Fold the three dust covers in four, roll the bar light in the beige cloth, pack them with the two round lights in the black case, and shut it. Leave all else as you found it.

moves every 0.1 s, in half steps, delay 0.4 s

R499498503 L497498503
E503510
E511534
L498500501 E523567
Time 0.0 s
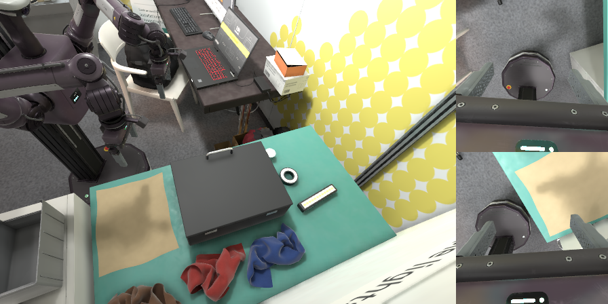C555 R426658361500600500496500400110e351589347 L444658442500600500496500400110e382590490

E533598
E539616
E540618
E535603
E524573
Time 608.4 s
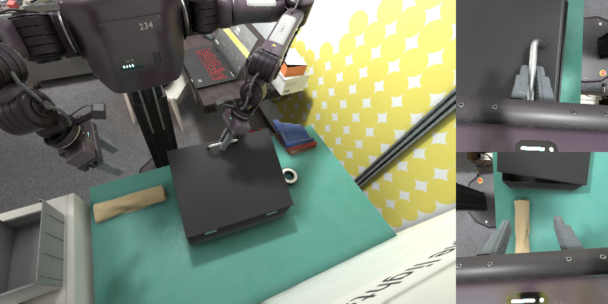C555 R437625329534593516543500410062e341562334 L503655366460587471469517594010e560579453

L511466471
L512466470
L514468469
L514470469
L512472467
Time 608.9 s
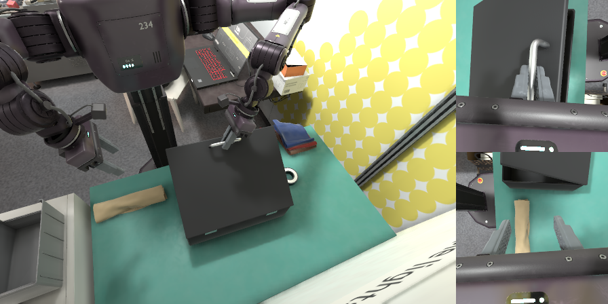C555 R437625329534593516543500410062e341562334 L505646359460587471469517594010e560575449

L514472466
L516474465500496497500
L514476466502496499500
L513482472
L510488480
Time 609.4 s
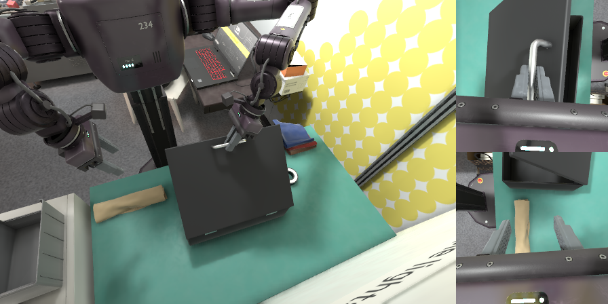C555 R437625329534593516543500410062e341562334 L508638351460587471470517594010e560572443

L507496489e496492488
Le496490495
hold
hold
L507498489
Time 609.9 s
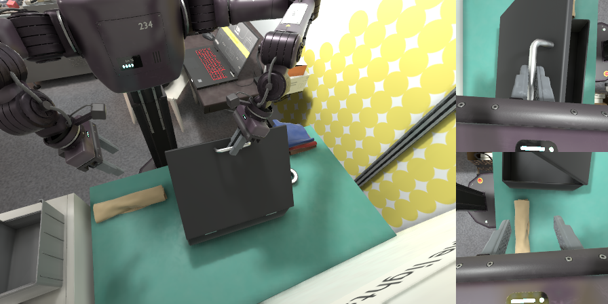C555 R437625329534593516543500410062e341562334 L510632344459587472470516594010e559569436

L511492481502494499500
L515488473
L517486466502494499500
L518486465
L518486465
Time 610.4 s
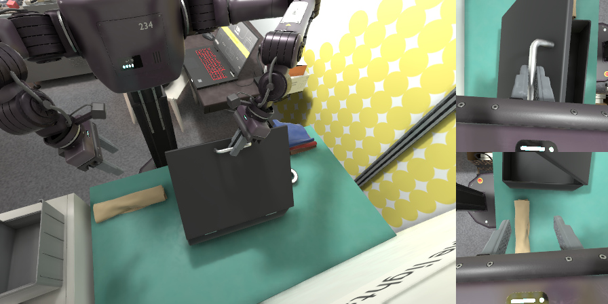C555 R437625329534593516543500410062e341562334 L510631343459587473469515594010e559567434

L519488462502494499500
L519488462
L520490464502494499500
L518490465501494502500
L518490465
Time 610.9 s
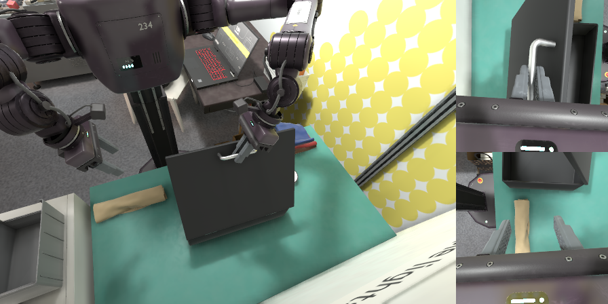C555 R437625329534593516543500410062e341562334 L514627333458587474469513594010e557564426

L520492464500496500500
L520492464500496500500
L520494464501494502500
L521494465
L521496465500494500500
